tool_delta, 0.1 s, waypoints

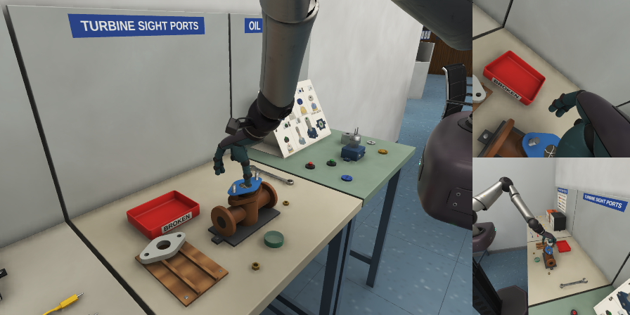R -13 342 669, 0 100 0, -72 0 69, 83, tips 15 -3 124, 23 96 125, 6 96 126, -10 41 66, -22 39 59. Base. Camera 505, -1 40 92, 100 1 0

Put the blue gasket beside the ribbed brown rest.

R461490523500500499501t500500500i500500500m500501499r500500500l500500500 B500499500
